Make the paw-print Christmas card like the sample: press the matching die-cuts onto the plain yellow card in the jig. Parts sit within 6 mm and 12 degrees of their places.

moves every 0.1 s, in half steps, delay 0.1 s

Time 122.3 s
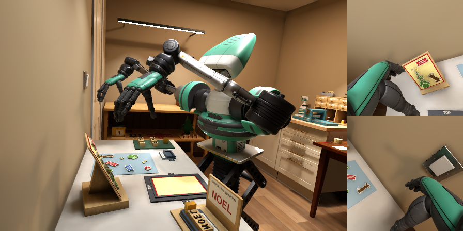C510 R425533516500600500419500441096t515488623i521606624m504606625r487607622l472604602e484513600 L473530405500600499581500559096t515512623i521394624m504394625r487393622l472396602e565518388

hold
Rm500498500
Ri498500500m500481499r500489501l500498501
Ri496500500m500456485r500458494l502476507
Ri495500500m502445462r502437467l506446496
Rm502460457r503450448l507440468
Ri498500500m502483470l505463455
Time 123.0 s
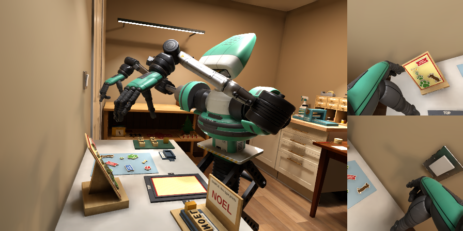C510 R425533516500600500419500441073t515488623i516604624m505547591r489542590l477549597e484513600 L473530405500600499581500559096t515512623i521394624m504394625r487393622l472396602e565518388

Rl501489465
Rm500499494l500500486
Rm500500495r500501495l500501494
R501494501 L501492501
R501480501r500500498e506474503 L501478501e493504507
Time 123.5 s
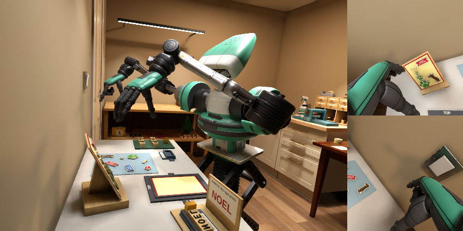C510 R425532516500600500419500441072t515488623i515605624m506543575r490540567l479539560e484513600 L473530405500600499581500559096t515512623i521394624m504394625r487393622l472396602e564517388

R501462501499500501500r500500499e513448505 L501462501499500501500e490498512
R504450502e515428505 L504450502e488486517
R504450502e516426502 L504450502e490480518
R501452501e511432500 L501454501e494474517
R499458499e508438500 L499460499e497472514
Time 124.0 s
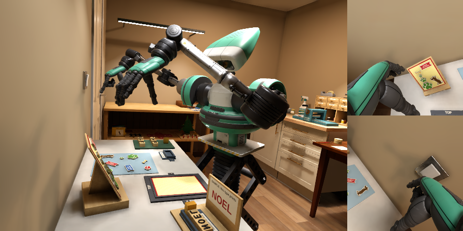C510 R425520517499600500419499441072t515488623i515606624m506543574r490540566l479539560e488495601 L474517405500600499581501559096t515512623i521394624m504394625r487393622l472396602e562513392

R499460499e508442500 L499462499e497472514
R500462500e508444500 L499460499e497474514
R500462500e506446500 L500464500e497474514
R499460499e504444499 L500460500e497472514
R499460499e506444497 L500460500e494474517
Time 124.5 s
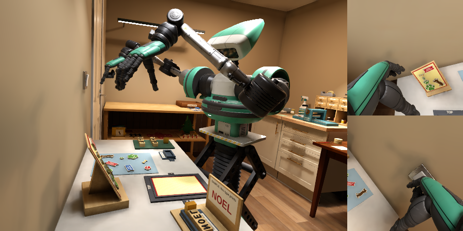C510 R425509516499600499419499441072t515488623i515606624m506543574r490540566l479539560e490479601 L474506405500600499581501559096t515512623i521394624m504394625r487393622l472396602e561506396

R499468499e504450499 L499470499e494482517
R499482499e500464500 L497484497501500499500e495492515
R499494499501500499500e500484500 Le494504511
R500502500e499498499
hold
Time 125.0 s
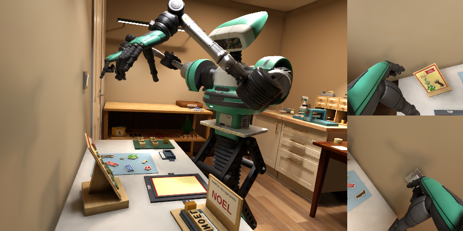C510 R425505516500600500419500441072t515488623i515606624m506543574r490540566l479539560e490471601 L473503404501600499581500559096t515512623i521394624m504394625r487393622l472396602e559503399

L500496500
L501498501
B500502501
B501511505
B502525511
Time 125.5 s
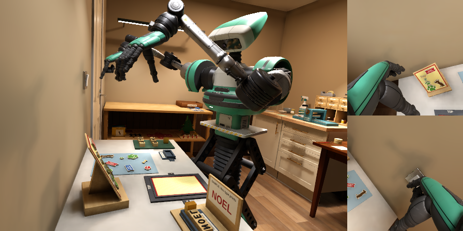C510 R425505515500600500420500440072t515488623i515606624m506543574r490540566l479539560e490472599 L474502404501600499581500559096t515512623i521394624m504394625r487393622l472396602e561504398

B504538517
B505549522
B505555526
B504557527
B504554525
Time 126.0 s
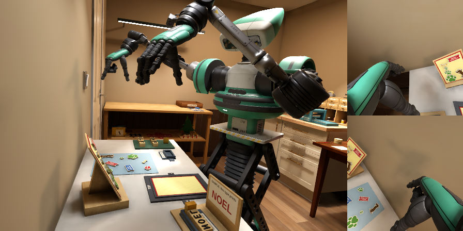C510 R437505483500600500424500435072t515488623i515606624m506543574r490540566l479539560e495472577 L495503375501600500576500565096t515512623i521394624m504394625r487393622l472396602e577504381

B504547521
B503537517
B502524512
B501510505
hold
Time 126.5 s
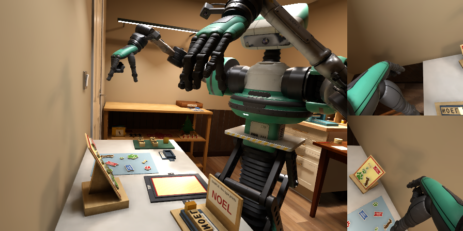C510 R451504456500600501429500430072t515488623i515606624m506543574r490540566l479539560e502471551 L515503353500600500572500570096t515512623i521394624m504394625r487393622l472396602e599504362

hold
hold
hold
hold
hold
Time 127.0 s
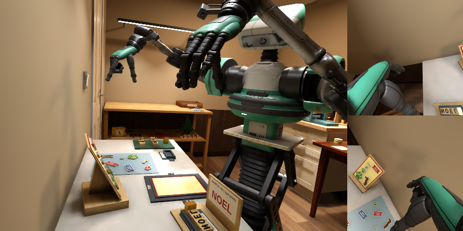C510 R450505458500600500429500430072t515488623i515606624m506543574r490540566l479539560e502472551 L514502354501600499572500570096t515512623i521394624m504394625r487393622l472396602e599504362

hold
hold
hold
R494522506500490500500t500503501i500498501 L500500492
R490548510500480500500t500508502i500492502 L501500480501500501500
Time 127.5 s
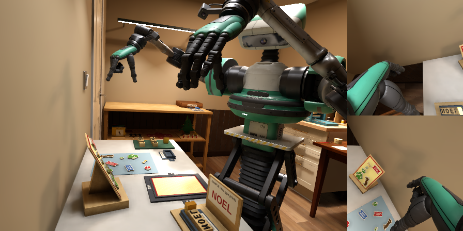C510 R450505458500600500429500429072t515488623i515605624m506543574r490540566l479539560e502472551 L514502354501600499572500570096t515512623i521394624m504394625r487393622l472396602e599504361

R481578518500468500500t500511501i500488501 L497498470
R475598526500460500500t500512500i500489500 L492498466
R472610529500456500500t500509498i500493498 L491498464
R474610528500456500500t500509493i500492490e496602496 L491498464
R475610526500454500500t500512485i500488482e499564493 L494498462
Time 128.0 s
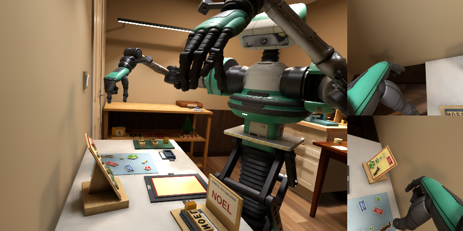C510 R443532465500600500460500408045t515506622i515587623m506543574r490540566l479539560e499501553 L512502345501600500572499570096t515512623i521394624m504394625r487393622l472396602e600502361

R475608526500454500500t501510485i501490485 L495500460
R474610528501456501500t500504491i500497492 L495502460
R474602525501456501500i500501500 L493498463
R481586521500464500500t500505499i500496500m500500499r500500499l500500499 L494498470
R485562514499474501500t500502498i500499499m501500500r500501500l501500500 L496498479
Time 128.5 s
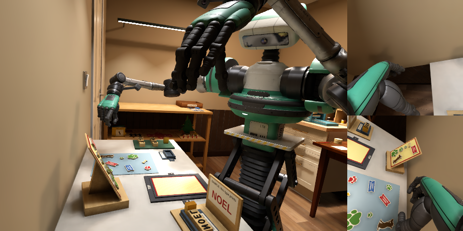C510 R437558470501600500496500400031t516515608i516578609m506543574r490540566l479539560e498514549 L511503336501600500572499570096t515512623i521394624m504394625r487393622l472396602e599501361

R493532510501486501500t500504499i500496498m500500499r500500499l500500499 L500498489
Rt500499499i500501499m500500501r500500501l500500501
hold
hold
hold
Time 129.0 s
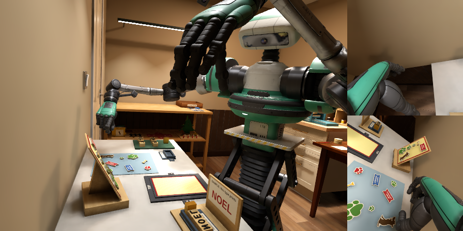C510 R436564472500600500505500400028t516517607i516576607m506543575r490540567l479539560e498519545 L510502333500600500572500570096t515512623i521394624m504394625r487393622l472396602e598500362

Rr500500499
R499508501500496500500t500501500i500499500l500500499
R496526507500492500500t500505499i500495499m500500498r500500498l500500498
R490548515500486500500t500502500i500498500m500500499r499500500l500500499
R485570522500480500500i500500501r500500501 L500500500
R482568525500476500500m500500501r500500501l501500501
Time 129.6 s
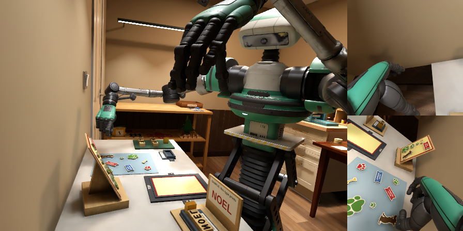C510 R434569474500600500511500401023t516520606i517573607m506543573r490540565l478539559e497522543 L511502333500600500572500570096t515512623i521394624m504394625r487393622l472396602e598500362

R481546526500474500500t500499500
R484546524500476500500
R488572517500482500500
R494572511501488501500
R498538504
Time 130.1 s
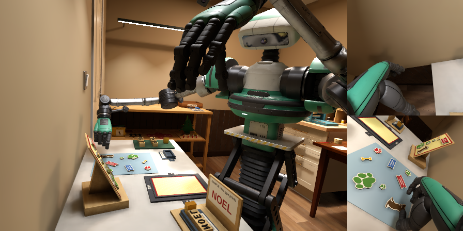C510 R430589480501600500532499405025t516519607i516575608m506543574r490540566l479539560e494530529 L510502333500600500572500570096t515512623i521394624m504394625r487393622l472396602e598500362

hold
hold
hold
hold
R499508496
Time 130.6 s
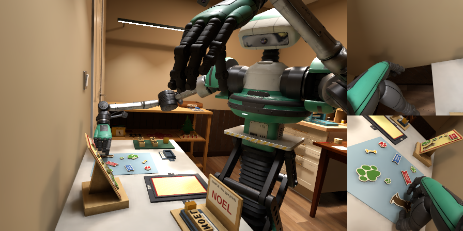C510 R429591480500600500534500406025t516519606i516575608m506543574r490540566l479539560e494530529 L510502333500600500572500570096t515512623i521394624m504394625r487393622l472396602e598500362

R499516493
R500518494
R499516499
R500512500
R500506500
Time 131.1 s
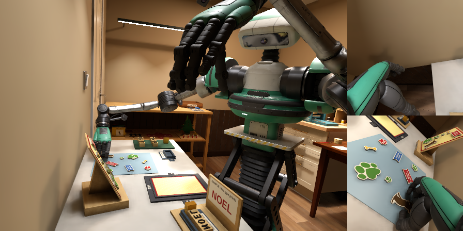C510 R429595479500600500533500406025t516519606i516575608m506543574r490540566l479539560e494531526 L510502333500600500572500570096t515512623i521394624m504394625r487393622l472396602e598500362

hold
R500500500497500500500
hold
R501500501500500500500
hold
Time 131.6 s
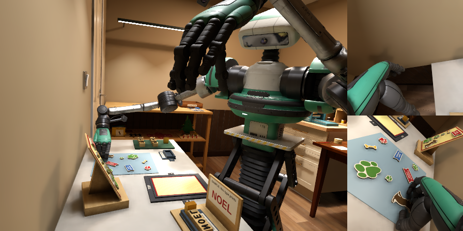C510 R429596479500600499533499406025t516519606i516575608m506543574r490540566l479539560e494531526 L510502333500600500572500570096t515512623i521394624m504394625r487393622l472396602e598500362

Rt500503500i500497500
Rt501505500i501495500
Ri501495500
Ri501495500
Ri500495500
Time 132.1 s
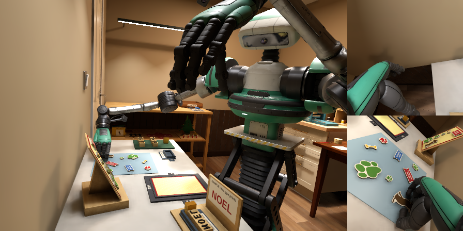C510 R429596479500600500533500406019t517523607i517570608m506543574r490540566l479539560e494531526 L510502333500600500572500570096t515512623i521394624m504394625r487393622l472396602e598500362

Rt500497499i500499499
Rt499500499i500497498m500500498r500500498l500500499
R500500500t500504499i501496498m500500497r500500497l500500497
Ri501495498m500500497r500500497
R500494500t501506499i501494498m500500497r500500497l501500497
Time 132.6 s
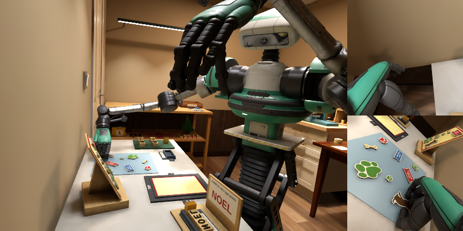C510 R429596479500600500533500406018t517523606i517568607m506543572r490540564l479539558e494531526 L510502333500600500572500570096t515512623i521394624m504394625r487393622l472396602e598500362

R501490499i501493498m500500497r500500497
R500482500m500500497r500500497l501501498
R504478499m500500497r500500497l500500498
R520478489m500500497l500500498
R544480477500498500500i501492497m500500497r500501497l500500498
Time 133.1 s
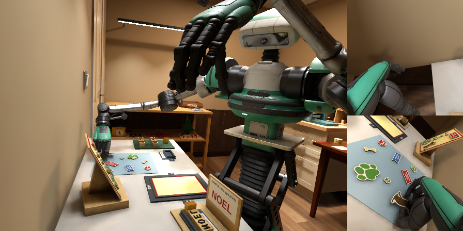C510 R430592479500600500533500406017t518523607i517568608m506544567r490540560l479540554e495531530 L510502333500600500572500570096t515512623i521394624m504394625r487393622l472396602e598500362

R570480464500494500500e522494559
R592482454500492500500m500501497l500501498
R603488449499490499500
R605492448499490499500t499506497i501493498r499501499l500501499
R602496448499492499500
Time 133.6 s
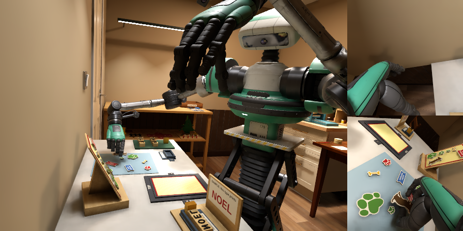C510 R452588468500600500539500408018t518523607i517567608m506545563r490541557l479540551e502529544 L510502333500600500572500570096t515512623i521394624m504394625r487393622l472396602e598500362

R602498448499492499500
R602500448499492499500t499505497i501492497r500502499l500501500
R602500448499492499500
R602500448499492499500
R602500448500490500500
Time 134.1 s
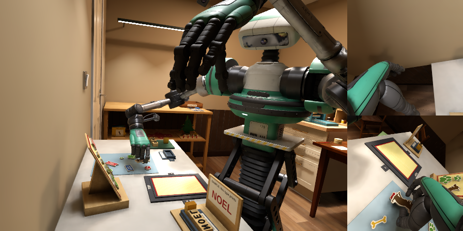C510 R480588454500600500546500411018t517524607i517568608m506545563r490543556l478542551e505530547 L510502333500600500572500570096t515512623i521394624m504394625r487393622l472396602e598500362

R602502448500490500500
R602502448499492499500
R602506450499492499500
R597508452500492500500
R580510460500494500500
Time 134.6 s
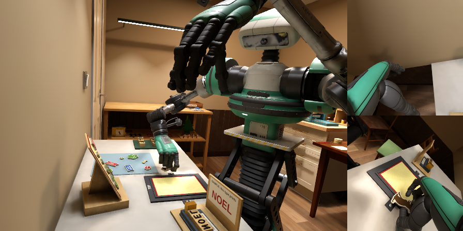C510 R507589441500600500553500415018t517524607i517568608m506545563r490543556l478542551e507539540 L510502333500600500572500570096t515512623i521394624m504394625r487393622l472396602e598500362

R557508470500496500500
R532504484
R510500496499498499500
R500500500
hold
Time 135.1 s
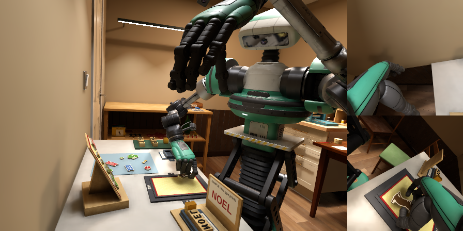C510 R518590435500600500556500417018t517524607i517568608m506545563r490543556l478542551e508543537 L510502333500600500572500570096t515512623i521394624m504394625r487393622l472396602e598500362

R500500500
R501506501
R506512503501498501500
R506516503501496501500
R501514501
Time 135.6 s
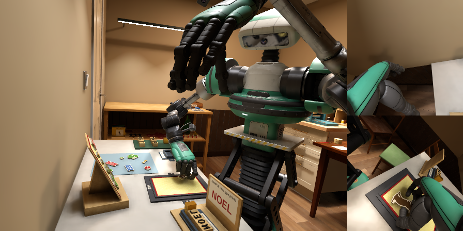C510 R519592435500600500557500418018t517524607i517568608m506545563r490543556l478542551e508543537 L510502333500600500572500570096t515512623i521394624m504394625r487393622l472396602e598500362

R500512500
R500510500
hold
hold
hold
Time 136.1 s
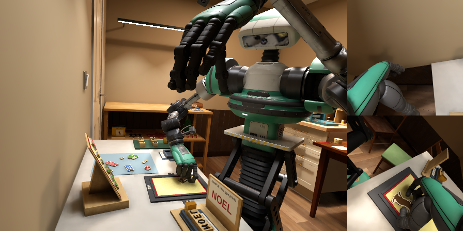C510 R519594435500600500558500418018t517524606i517568609m506545563r490543556l478542551e509544537 L510502333500600500572500570096t515512623i521394624m504394625r487393622l472396602e598500362

R500504500
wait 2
Rt500502499i501496498
Rt501500500i500499500
Rt500499500i500501500
Rt500498500i500502500
Rt499497500i499503500
Rt499496500i499503500
Rt499496500i499507500m500499504r500498503l501498502
Rt500498500i499507500m500499507r500497504l501498503
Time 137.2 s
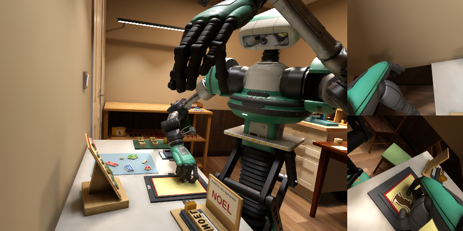C510 R519595435500600500558500418023t516520606i517571608m506545563r490543556l478542551e509544537 L510502333500600500572500570096t515512623i521394624m504394625r487393622l472396602e598500362

R500500500i499506500m500498507r500498506l500498506
Ri499504500m500500506
R500494500m500500504l501499503
R500486500i500501500m500501503r500500502l501500502
R493484510i500498500r500500502
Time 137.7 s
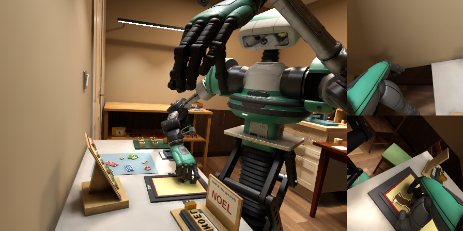C510 R519594436500600500558500418027t516519606i516578608m506543573r490540563l479539557e509544537 L510502333500600500572500570096t515512623i521394624m504394625r487393622l472396602e598500362

R481488529i500497500r500500502l500500502
R479494533r500500502
R485502522
R493510510i500499500
R497514503
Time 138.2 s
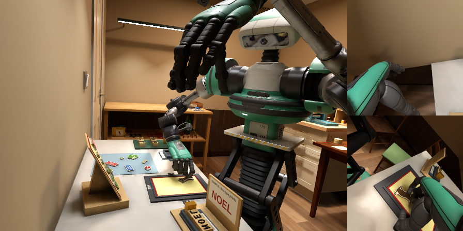C510 R515593441500600500558500418026t516519606i516576608m506544574r490540566l479539560e508539542 L510502334500600500572500570096t515512623i521394624m504394625r487393622l472396602e598500362

R500514500
R500510500500500500500
R499502501
R500490503i500502502
R500486503i500502502
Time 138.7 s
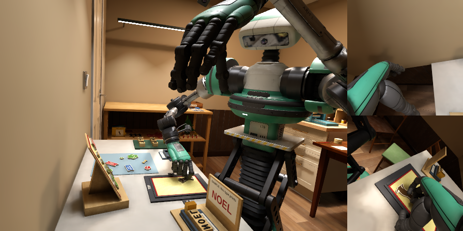C510 R515594441500600500557500418026t516519606i516575607m506544574r490540566l479539560e508539542 L511502333500600500572500570096t515512623i521394624m504394625r487393622l472396602e598500362

R500490500i500501501
Ri500499500
hold
hold
R476490506500510500500t500504500i500496500
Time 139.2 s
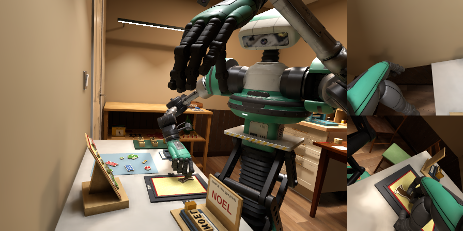C510 R514592441500600500558500418026t516519606i517575608m506544574r490540566l479539560e508538542 L510502333500600500572500570096t515512623i521394624m504394625r487393622l472396602e598500362

R447482514500520500500t500502500i500497499l500500499
R419480522500532500500i500498500l501500500
R397482528500542500500t500499500i500499500
R387486530500546500500t500501499i500497499m500500499r500500499l500500499
R386494531500546500500t500501500i500499500m500500501r500500501l500501500
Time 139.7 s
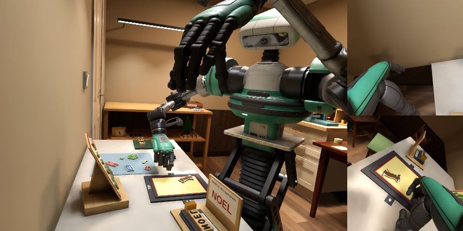C510 R492588447500600500530500404022t516521606i517571607m506544574r490540566l479539559e506529549 L510502333500600500572500570096t515512623i521394624m504394625r487393622l472396602e598500362

R386498531500546500500t500502500i500498500m500499500r500500499
R386500531500546503500i500501501m500500501r500500501l500500501
R386500531500546503500i500501500
R387502532501546501500t501500500
R386506531501546501500
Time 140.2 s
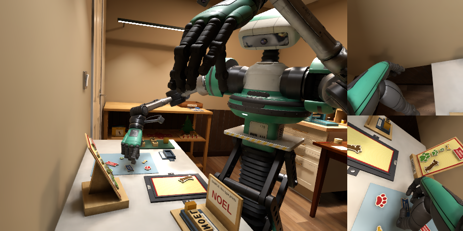C510 R461588455500600500487500401020t516523606i517571608m506544574r490540566l478539560e505526550 L510502333500600500572500570096t515512623i521394624m504394625r487393622l472396602e598500362

R390514530501544501500
R412518523500536503500
R439518517500526503500
R467512509501514501500
hold
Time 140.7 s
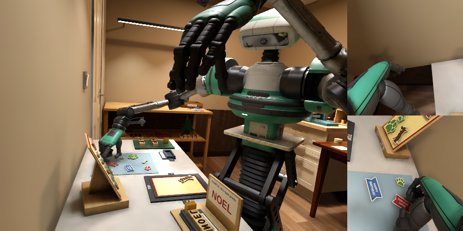C510 R440592461500600500459500409020t517522606i517571607m506544574r490540566l478539560e504530545 L510502333500600500572500570096t515512623i521394624m504394625r487393622l472396602e598500362

hold
hold
hold
hold
R501508499
R501514499
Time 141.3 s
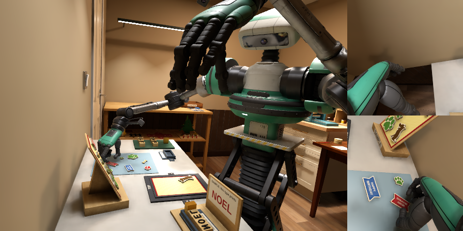C510 R440592461500600500459500409020t517522606i517571607m506544574r490540566l478539560e504531545 L510502333500600500572500570096t515512623i521394624m504394625r487393622l472396602e598500362

R501516499
R501514499
R501510499
R500508500
hold
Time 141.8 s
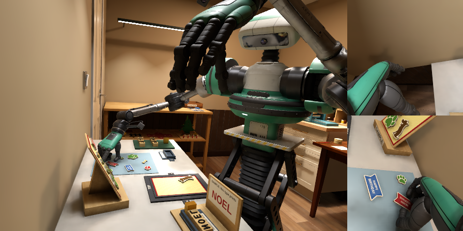C510 R441596460500600500459500409020t517522606i517571607m506544574r490540566l478539560e504533544 L510502333500600500572500570096t515512623i521394624m504394625r487393622l472396602e598500362

hold
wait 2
Rt500502500i500497500
Rt500505500i500495500
hold
Ri500495500
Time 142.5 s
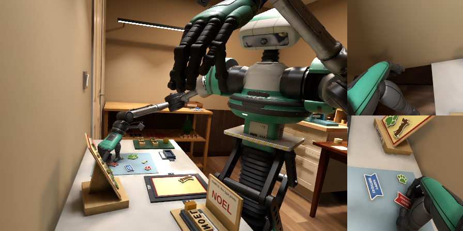C510 R441596460500600500459500409014t517526606i517567608m506544574r490540566l478539560e504533544 L510502333500600500572500570096t515512623i521394624m504394625r487393622l472396602e598500362

Rt500502500i500495500
Ri500495500
Rt500498500i500499500
Rt500501499i500498498m500500498r500500498l500500499
Rt501504498i501496497m500500497r500500497l501500497
Rt501505498m500500497r500500497
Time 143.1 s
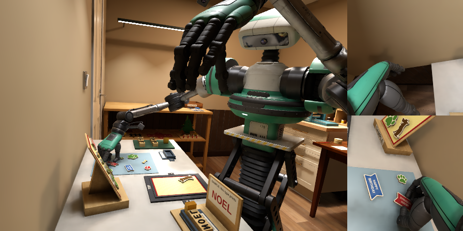C510 R441596460500600500459500409011t517527606i518564607m506544573r490540565l479539559e504533544 L510502333500600500572500570096t515512623i521394624m504394625r487393622l472396602e598500362

Rt500506498i501494498m500500497r500500497l501501497
R500494500i501493498m500500497r500500497
R500488500m500500497r500500497l501500498
R500482500m500500497r500500497l500500498
R503478497497498500500
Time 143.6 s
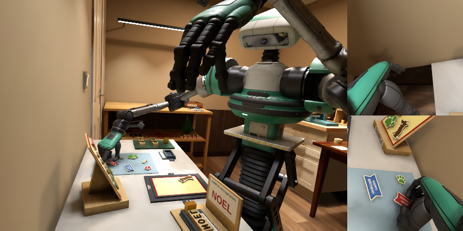C510 R440594460500600500459500409011t517528606i518564608m506544568r490540560l479540555e504532544 L510502333500600500572500570096t515512623i521394624m504394625r487393622l472396602e598500362

R512478492497488500500m500500497r500501497l500500498
R522482488500474500500
R533484480501458499500m500500497l500501498
R545484471500446500500
R549486467500440500500m500501498r499501499
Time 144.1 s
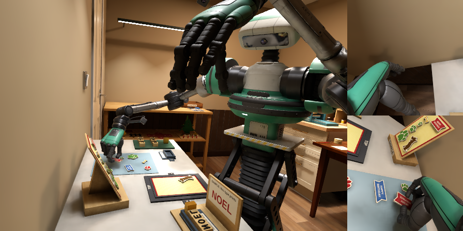C510 R447589456500600500487500401011t517528606i518564608m506544564r490541557l479541552e503531543 L510502333500600500572500570096t515512623i521394624m504394625r487393622l472396602e598500362

R549490467499440499500
R549494467499440499500r500501499l500501499
R550498469501440499500
R550498469501440499500
R549498467499440499500r499501499
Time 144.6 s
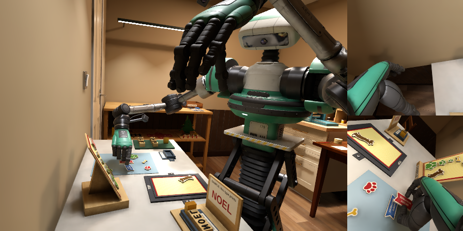C510 R461588447500600500542500409011t517528606i518565608m506545563r490542556l478542551e499536533 L510502333500600500572500570096t515512623i521394624m504394625r487393622l472396602e598500362

R549498467499440499500
R548498469500440500500
R549500470500440500500
R550500469501440499500
R549500467501440499500
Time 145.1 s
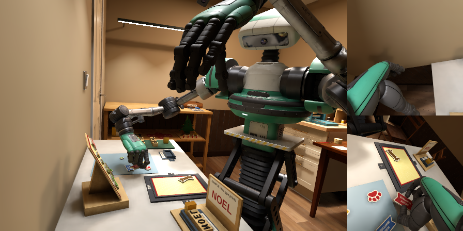C510 R474588439500600500584500446011t517528606i518565608m506545563r489543556l478542551e497539518 L510502333500600500572500570096t515512623i521394624m504394625r487393622l472396602e598500362

R549500467500442500500
R550502469500442500500
R549504470500440500500
R548506469500440500500e499494438
R548508469501442499500e493484443
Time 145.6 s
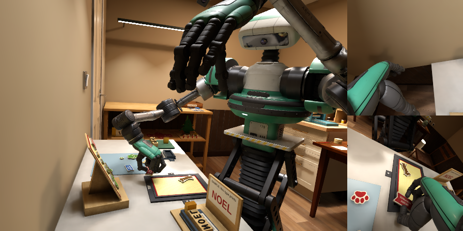C510 R488589431500600500600500500011t517528606i518565608m506545563r489543556l478542551e496539502 L510502333500600500572500570096t515512623i521394624m504394625r487393622l472396602e598500362

R539508474501454499500e490478454
R527508482500468500500e492482469
R514502492500482500500e496488484
hold
hold
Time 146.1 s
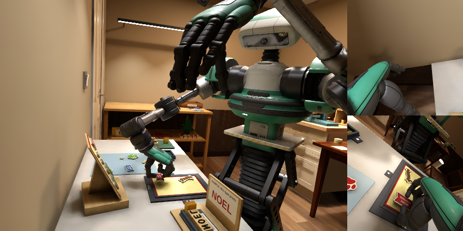C510 R494590426500600501596500526011t517528606i518565608m506545563r489543556l478542551e495535494 L510502333500600500572500570096t515512623i521394624m504394625r487393622l472396602e598500362

hold
R500510500
R500520500497500500500
R500522500
R500518500
